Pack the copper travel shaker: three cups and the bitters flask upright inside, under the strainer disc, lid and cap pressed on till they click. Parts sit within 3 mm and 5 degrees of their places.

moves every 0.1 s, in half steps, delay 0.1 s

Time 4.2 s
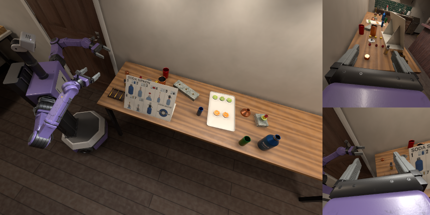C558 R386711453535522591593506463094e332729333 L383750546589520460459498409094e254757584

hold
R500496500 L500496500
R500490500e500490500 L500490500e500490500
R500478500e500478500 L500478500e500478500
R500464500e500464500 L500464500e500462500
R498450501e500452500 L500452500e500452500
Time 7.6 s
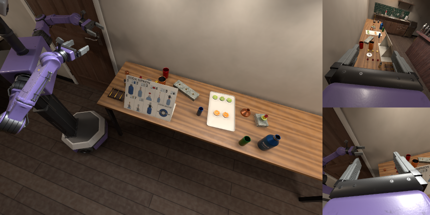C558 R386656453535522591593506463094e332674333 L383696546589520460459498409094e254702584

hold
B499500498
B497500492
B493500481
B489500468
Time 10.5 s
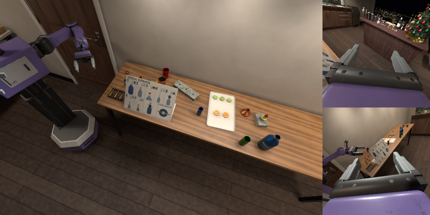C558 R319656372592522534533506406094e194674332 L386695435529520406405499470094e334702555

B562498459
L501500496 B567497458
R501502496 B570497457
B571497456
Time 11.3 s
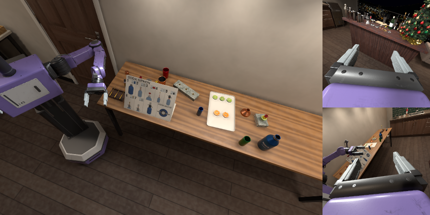C558 R336656317597522512511506401094e205674308 L417696363506520402400498494094e394702492

R497498503 B554498469
B546498475
B537499480
B526499485
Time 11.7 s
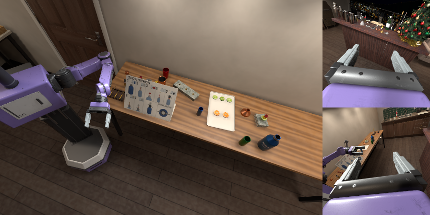C558 R340657295598522503502507400094e208674299 L424696333497520402400498503094e411702467

R498498507 L499496509 B515499493
L497496510 B506499499
R497496510 B506499507
B512499517
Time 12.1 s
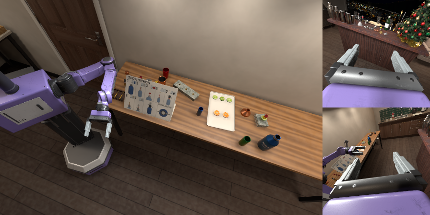C558 R341657290598522501500506400094e210674296 L426695327495520402400498504094e414702462

B521500528
R509504488 L507506491 B530500540
R511506490 L510506492 B538501549
B544502558
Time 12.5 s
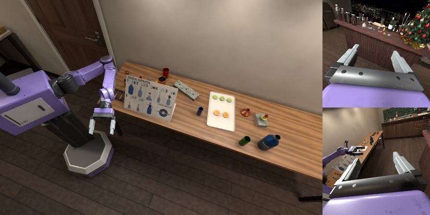C558 R354656286597521509508506400094e226674278 L435695330503520402400499496094e413702463

B550503566
B555503572
L503500503 B559504576
R506500498 L504502499 B563505582
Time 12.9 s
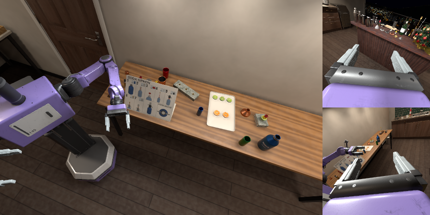C558 R385656281594522527526506404094e263674248 L458695339521520404402499478094e411702466

B566505585
B568506586
B568506587
B568506586
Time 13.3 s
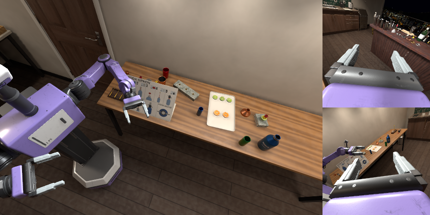C558 R428656283585522549549506413094e317674222 L483695357544520412411499455094e407702469

R501500504 L499500504 B566506581
B563505579
B560505574
B556504568
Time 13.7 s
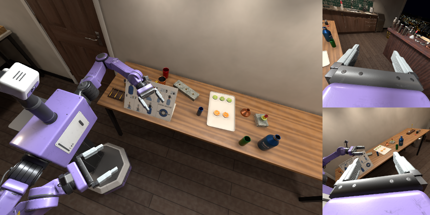C558 R467656295571522567568506427094e373674209 L504695380563520425424498435094e403702471

B551504562
R496498501 B544503554
L497498499 B537503545
B530502535
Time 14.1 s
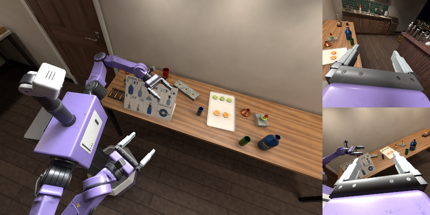C558 R492657308559522578579506439094e406674208 L515696398574520436435498424094e400702471

B523502526
R493498498 B515501516
R494498496 L497498497 B507501508
hold
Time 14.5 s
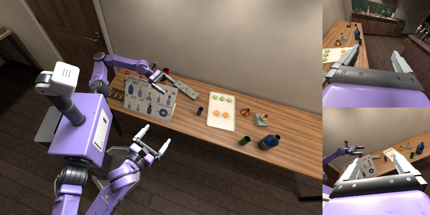C558 R505656317552522582584506445094e427674209 L520696408579520443442498419094e400702471

hold
hold
hold
hold
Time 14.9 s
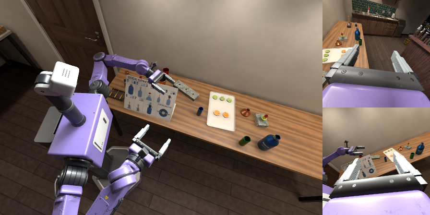C558 R504656316552521582584506445094e427674209 L519695407580520443442499419094e400702471

hold
hold
hold
hold
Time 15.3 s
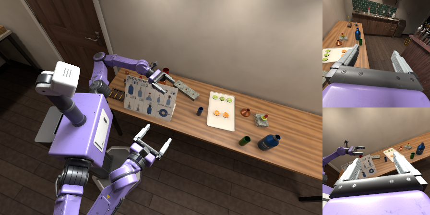C558 R504656317552522583584506446094e428674210 L519695408580520443442498418094e400702471

hold
hold
L499512515501498502500 B500500500
L496524536500494506489
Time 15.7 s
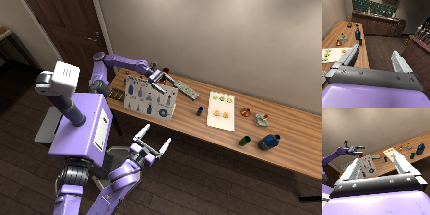C558 R504656317552522583584506446094e428674210 L519695408580520443442498418094e400702471

L493542564501490510500
L491556588501486515486
L490564610502482516500
L491566624502478518490
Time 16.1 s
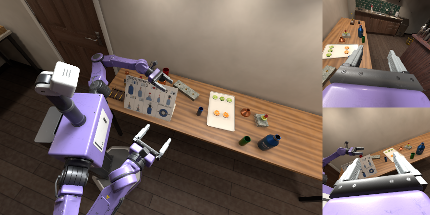C558 R504656317552522583584506446094e428674210 L518702418582525448447496415072e393705469

L490564633503476520500e454502484
L492562639503474520489
L491558641503472520500
L491554643503470520490
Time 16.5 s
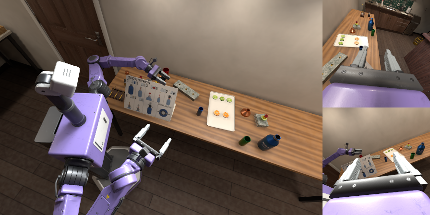C558 R504656317552522583584506446094e428674210 L517712439585534459459492409051e387705467

L490554646505470520500
L490554646505468520489e493484498
L489556644505466520500e498482501
L491558641505464520492e499476503
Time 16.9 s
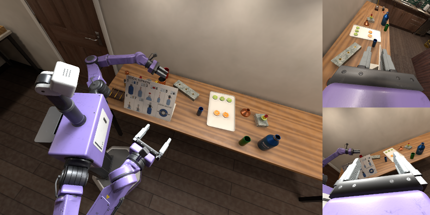C558 R504656317552522583584506446094e428674210 L516720461586543473475490404030e385704466

L490564639505462520500
L489572637505462520500
L488580634505460520500
L486588628505458520500
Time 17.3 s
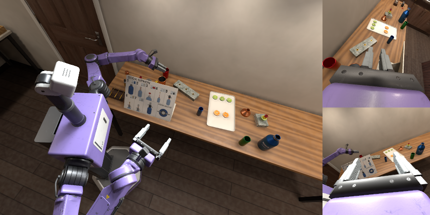C558 R504656317552522583584506446094e427674209 L514731483585553491495491401022e386701467

L486594622505456520500
L483602614503456520500e533474514
L485604607503454520500e539478514
L482608600503454520500e546480516
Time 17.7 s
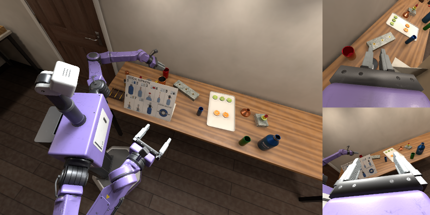C558 R504656317552522583584506446094e428674209 L512745502578561511519493402022e391698469

L484602593504456518500
L483594584503458516500
L486576569502464512500
L490558555501472510500
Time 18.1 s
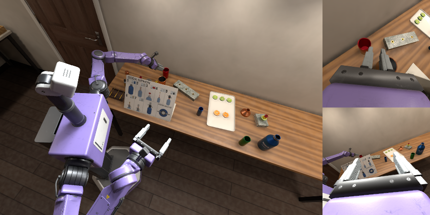C558 R504656317552522583584506446094e428674210 L509761517567568529542497409022e399697472

L494538538503480508500
L496524525502488506500
hold
hold
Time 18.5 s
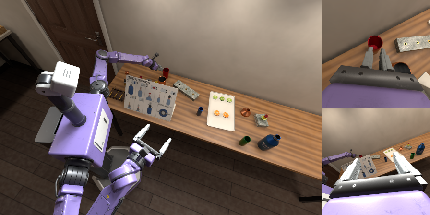C558 R504656317552522583584506446094e428674210 L508767523561570536551500414022e402698472

L499500503500498500500
L500500500
hold
hold
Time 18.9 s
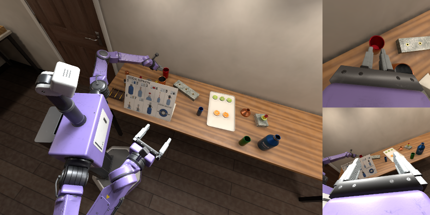C558 R504656317552522583584506446094e428674210 L508768524560571537552500415022e403698472

hold
L516504509
L535512520
L556522531
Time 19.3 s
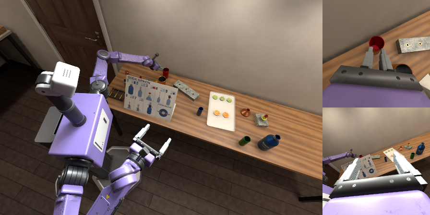C558 R504656317552522583584506446094e428674210 L509768524560571537552500415022e403698472

L568530535
L560536532
L545536524
L524532515
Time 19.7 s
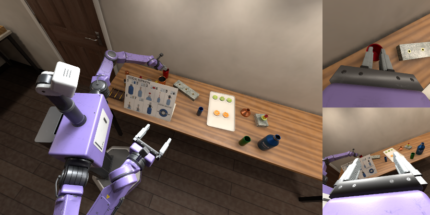C558 R505656317552522583584506446094e428674210 L519774530560571537552500415022e419699473

L509524507500500500500
L503514503
L501508502500500500515
L500504500500498500500
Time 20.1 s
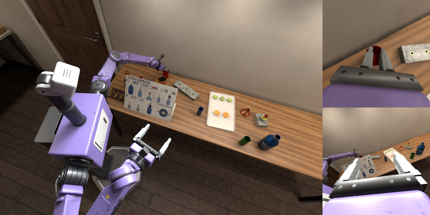C558 R504656317552522583584506446094e428674210 L520777531560571537552500415027e423699473

L500502500500496500500
hold
hold
hold
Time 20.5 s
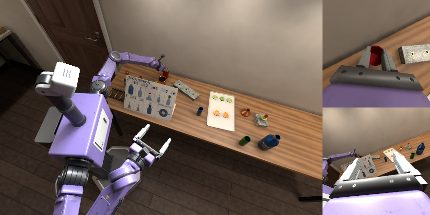C558 R504656317552522583584506446094e428674210 L520777531560571538554500416033e423699473

hold
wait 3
L500482500
L500460500
L496426499500508500500
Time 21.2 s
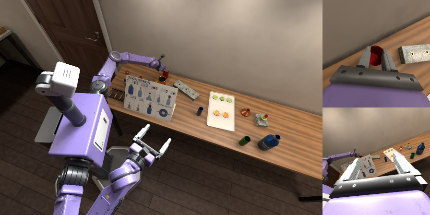C558 R504656317552522583584506446094e428674210 L520775531560571538554500416033e422699473

L489400493500516500500
L480380486500522500500
L474370475500526500500
L470366464500528500500e422494496
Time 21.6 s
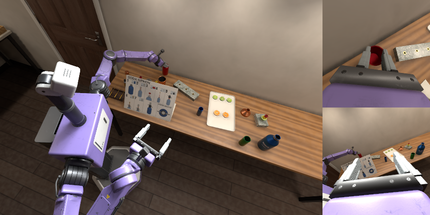C558 R504656317552522583584506446094e428674210 L518759529562571532546500411033e412698473

L466370451500530500500
L463380430499530498500
L458394411499530498500
L455416391500530500500
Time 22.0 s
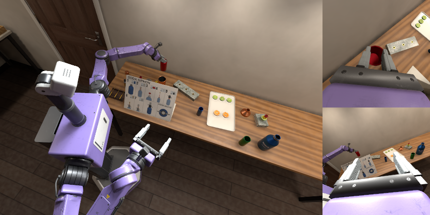C558 R504656317552522583584506446094e428674210 L512740520567571522531500405033e400698472

L452440377500530500500
L453466366500530500500e423502474
L453486362500530500500e422500470
L454502365500530500500
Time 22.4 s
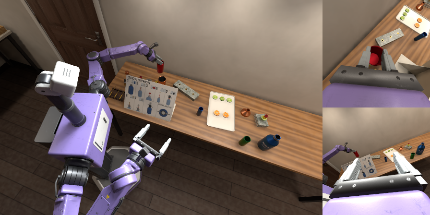C558 R504656317552522583584506446094e428674209 L505732500570571512516500401033e387699468

L458512375498526501500
L463514396498522501500
L471512419498518501500
L480508443
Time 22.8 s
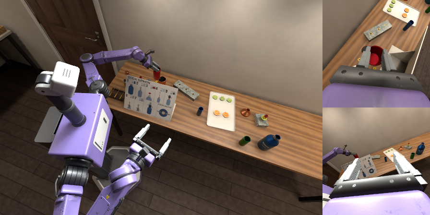C558 R504656317552522583584506446094e428674210 L499734483570571503504500400033e378700463

L487502462498508501500
hold
hold
L499500496
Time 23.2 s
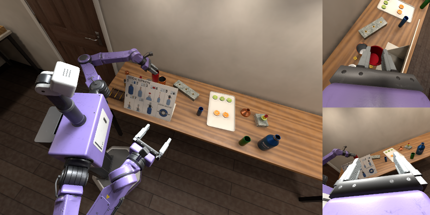C558 R504656317552522583584506446094e428674210 L497734479570571500500500400033e376700462

hold
hold
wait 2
L511504513
L525510527
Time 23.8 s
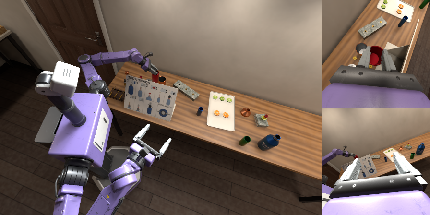C558 R504656317552522583584506446094e428674210 L497734479570571500500500400033e376700462

L543520549
L557528565
L562534573
L561538572501500497500
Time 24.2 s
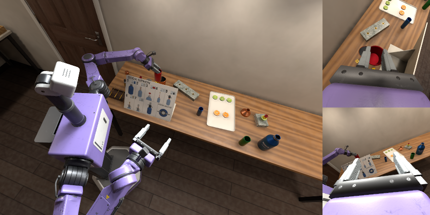C558 R504656317552522583584506446094e428674210 L504737486570571499500499400033e382700465

L548538557
L534536541
L517534524
L506534511500500500500e512496504
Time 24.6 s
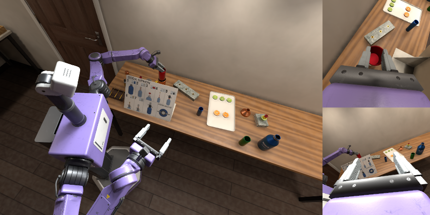C558 R504656317552522583584506446094e428674210 L511744495571571500500500400033e392701470

L501530504
L500526500
hold
hold
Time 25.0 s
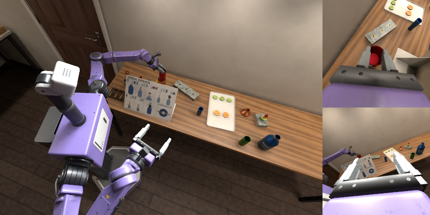C558 R504656317552522583584506446094e428674210 L512748496571571499500499400033e393701470

hold
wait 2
L500518500
L500538500
L500564500
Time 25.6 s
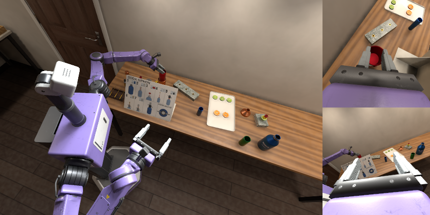C558 R504656317552522583584506446094e428674209 L512750495571571499500500400033e394701470

L500578500
L498588501
L498588501
L498580501
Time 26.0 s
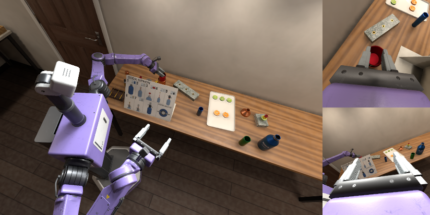C558 R504656317552522583584506446094e427674209 L512762496571571499499499400033e396702470

L499568498
L500550500
L497534499
L498518501
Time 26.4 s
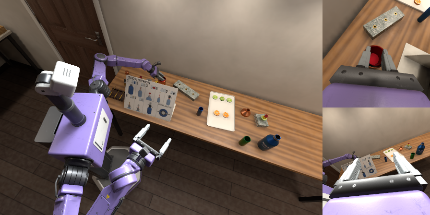C558 R504656317552522583584506446094e427674209 L512772496571571499500499400033e399704471

hold
hold
hold
hold
L499500498500500500493
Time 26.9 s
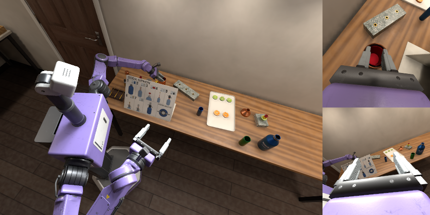C558 R504656317552522583584506446094e428674209 L512774496571571499500499400033e399704471

hold
hold
hold
L500490500
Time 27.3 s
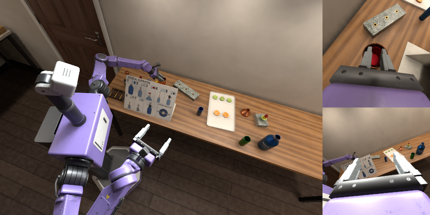C558 R504656317552522583584506446094e428674209 L512774495571571499500499400026e399704471

L500472500
L500448500500500500505
L500426500e482486498
L500404500500500500513
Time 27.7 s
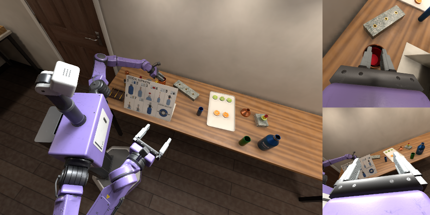C558 R504656317552522583584506446094e428674209 L512770496571571499500499400031e397703471

L500386500
L502376499500500500506
L500378500
L500394500
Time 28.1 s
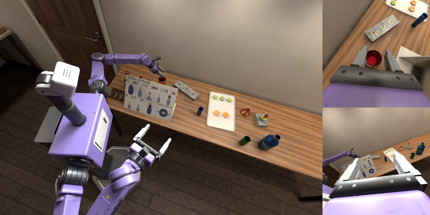C558 R504656317552522583584506446094e428674210 L512752495571571499500500400050e393701470

L500414500
L500438500
L500458500
L500476500
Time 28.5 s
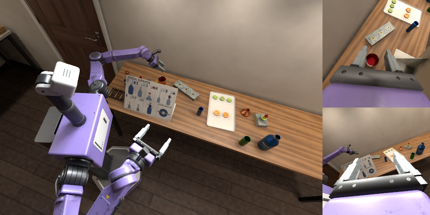C558 R504656317552522583584506446094e428674210 L512739495571571499500500400050e393700470

hold
hold
L500498500
hold
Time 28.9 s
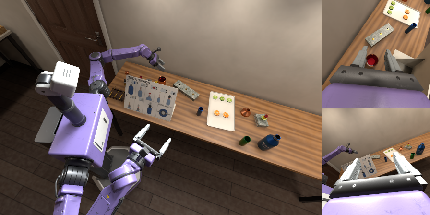C558 R504656317552522583584506446094e428674210 L512737495571571499500500400050e393700470

hold
B503500496
B513500484
B527499466
R511504496 L511504496 B540498449
